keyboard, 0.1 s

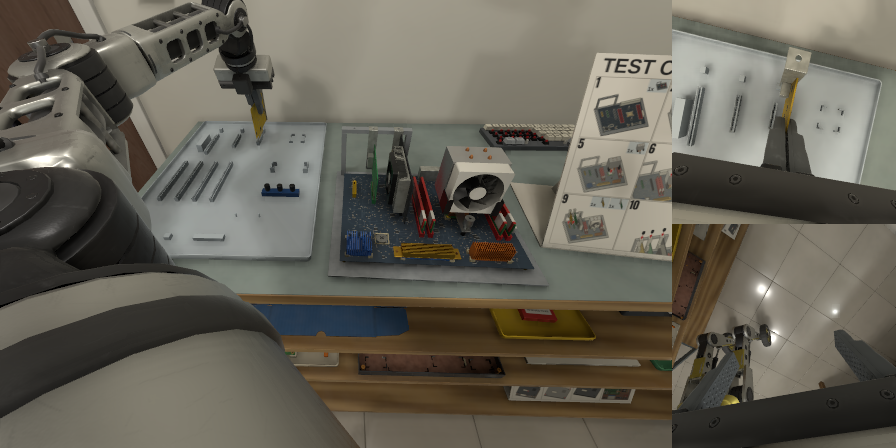R 515 101 -196, 0 100 0, 69 0 -72, 110. L -191 276 683, 1 93 37, 100 0 -4, 1. Base. Head 46 45. Camera 374, 0 70 71, 100 0 0

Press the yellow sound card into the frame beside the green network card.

L> d12 r8 s17 x1
